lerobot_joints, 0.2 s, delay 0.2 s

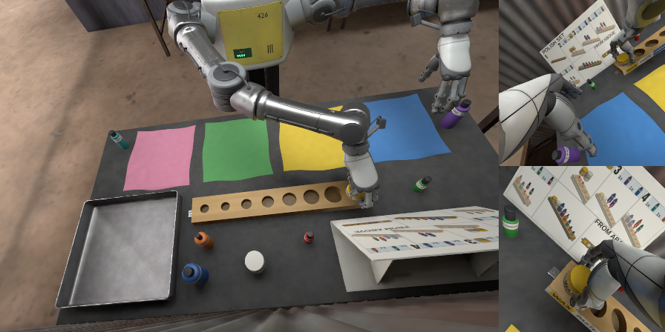R joints 96 0 -75 44 -119 67 -121, 686 256 55, 0 0 -100, 99 17 0, 62, tips 12 11 134, 26 89 135, 7 89 136, -11 46 62. L joints -10 88 31 133 80 -79 40, 475 479 196, 0 0 -100, -100 0 0, 104, tips 9 10 133, 25 -112 135, 7 -113 135, -11 -113 131. Torso joints 638. Base. Camera 964 -7 759, -50 -7 -86, 7 99 -12
{"right_j1.pos": 96.3, "right_j2.pos": 0.3, "right_j3.pos": -74.7, "right_j4.pos": 44.2, "right_j5.pos": -118.6, "right_j6.pos": 67.1, "right_j7.pos": -120.6, "right_grip.pos": 60, "right_thumb_x.pos": 12.1, "right_thumb_y.pos": 10.8, "right_thumb_z.pos": 134.1, "right_index_x.pos": 25.9, "right_index_y.pos": 89.3, "right_index_z.pos": 135.3, "right_middle_x.pos": 7.0, "right_middle_y.pos": 89.4, "right_middle_z.pos": 135.6, "right_ring_x.pos": -10.7, "right_ring_y.pos": 46.3, "right_ring_z.pos": 61.6, "left_j1.pos": -10.0, "left_j2.pos": 87.5, "left_j3.pos": 31.2, "left_j4.pos": 132.6, "left_j5.pos": 79.6, "left_j6.pos": -78.6, "left_j7.pos": 39.6, "left_grip.pos": 100, "left_thumb_x.pos": 8.8, "left_thumb_y.pos": 10.0, "left_thumb_z.pos": 133.1, "left_index_x.pos": 24.9, "left_index_y.pos": -112.4, "left_index_z.pos": 134.9, "left_middle_x.pos": 6.5, "left_middle_y.pos": -112.6, "left_middle_z.pos": 135.3, "left_ring_x.pos": -11.4, "left_ring_y.pos": -113.1, "left_ring_z.pos": 131.3, "t1.pos": 637.7, "forward.pos": 0.0, "left.pos": 0.0, "turn_left.pos": 0.0}

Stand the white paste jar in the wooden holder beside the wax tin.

{"right_j1.pos": 96.3, "right_j2.pos": 0.3, "right_j3.pos": -74.6, "right_j4.pos": 44.1, "right_j5.pos": -118.6, "right_j6.pos": 67.1, "right_j7.pos": -120.7, "right_grip.pos": 69, "right_thumb_x.pos": 11.6, "right_thumb_y.pos": 7.0, "right_thumb_z.pos": 134.0, "right_index_x.pos": 25.9, "right_index_y.pos": 94.3, "right_index_z.pos": 135.3, "right_middle_x.pos": 7.0, "right_middle_y.pos": 95.0, "right_middle_z.pos": 135.6, "right_ring_x.pos": -10.7, "right_ring_y.pos": 44.2, "right_ring_z.pos": 70.2, "left_j1.pos": -10.0, "left_j2.pos": 87.5, "left_j3.pos": 31.2, "left_j4.pos": 132.6, "left_j5.pos": 79.6, "left_j6.pos": -78.6, "left_j7.pos": 39.6, "left_grip.pos": 100, "left_thumb_x.pos": 8.8, "left_thumb_y.pos": 9.9, "left_thumb_z.pos": 133.1, "left_index_x.pos": 24.9, "left_index_y.pos": -112.5, "left_index_z.pos": 134.8, "left_middle_x.pos": 6.5, "left_middle_y.pos": -112.6, "left_middle_z.pos": 135.3, "left_ring_x.pos": -11.4, "left_ring_y.pos": -113.1, "left_ring_z.pos": 131.3, "t1.pos": 637.7, "forward.pos": 0.0, "left.pos": 0.1, "turn_left.pos": 0.0}
